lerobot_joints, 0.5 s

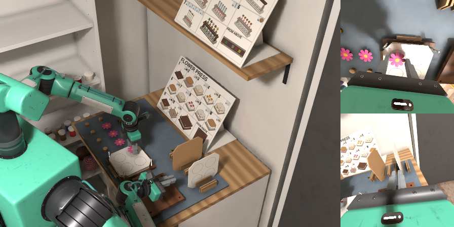R joints 20 29 -63 115 -43 -85 -91, 553 -145 131, 93 -25 -26, -30 -94 -14, 6. L joints 79 28 -105 83 82 -69 34, 626 140 67, 0 0 -100, -40 -92 0, 46. Torso joints 770. Base. Camera -283 -822 1366, 59 49 -64, 64 -77 0
{"right_j1.pos": 20.2, "right_j2.pos": 28.8, "right_j3.pos": -63.2, "right_j4.pos": 115.5, "right_j5.pos": -42.8, "right_j6.pos": -84.5, "right_j7.pos": -90.8, "right_grip.pos": 5, "left_j1.pos": 78.6, "left_j2.pos": 28.3, "left_j3.pos": -104.9, "left_j4.pos": 83.3, "left_j5.pos": 81.7, "left_j6.pos": -68.8, "left_j7.pos": 34.3, "left_grip.pos": 41, "t1.pos": 770.0, "forward.pos": 0.0, "left.pos": 0.0, "turn_left.pos": 0.0}

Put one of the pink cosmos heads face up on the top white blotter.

{"right_j1.pos": 23.9, "right_j2.pos": 28.8, "right_j3.pos": -63.3, "right_j4.pos": 107.6, "right_j5.pos": -40.7, "right_j6.pos": -81.2, "right_j7.pos": -94.8, "right_grip.pos": 7, "left_j1.pos": 77.6, "left_j2.pos": 27.9, "left_j3.pos": -105.0, "left_j4.pos": 82.6, "left_j5.pos": 81.0, "left_j6.pos": -67.9, "left_j7.pos": 34.3, "left_grip.pos": 38, "t1.pos": 770.1, "forward.pos": -0.2, "left.pos": 0.0, "turn_left.pos": 0.0}
